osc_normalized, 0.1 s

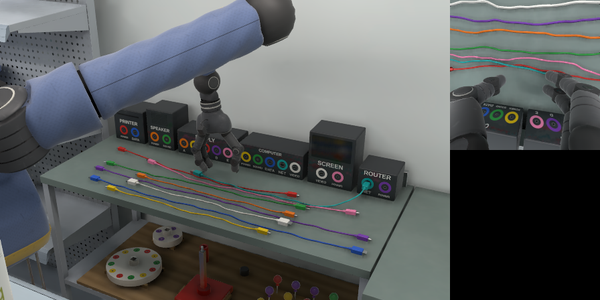R 754 -158 55, 4 -13 -99, -20 97 -14, 75, tips 0 -49 177, 15 49 178, -15 48 178. Base. Camera -396 -1181 824, 68 60 -42, 65 -76 -2

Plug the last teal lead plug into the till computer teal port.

[0.003, 0.020, 0.024, 0.010, 0.005, 0.035, 0.04, 0.000, 0.009, -0.011, 0.000, -0.013, -0.007, 0.000, -0.011, -0.012, 0.000, 0.000, 0.000]
